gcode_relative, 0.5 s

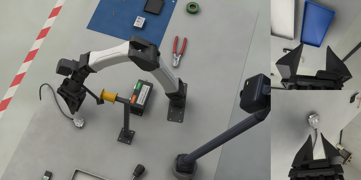R 480 -158 44, 29 51 -81, 25 77 58, 30. L 396 296 111, 1 -2 -100, 8 100 -1, 75. Camera 146 638 1742, 5 -48 -87, -99 -16 3

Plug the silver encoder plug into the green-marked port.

T1 G91 G1 X3.4 Y10.8 Z-14.2 A0.4 B0.3 C0.0 S16.5
